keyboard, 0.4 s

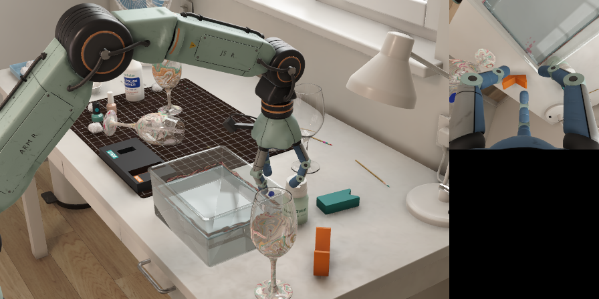R 78 706 1222, -2 100 5, 64 -3 76, 55, tips 0 -36 146, 31 18 146, -31 18 146. Base. Camera 878, -1 46 89, 100 3 0

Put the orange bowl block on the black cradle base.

> d46 f26 s9 i5 e15
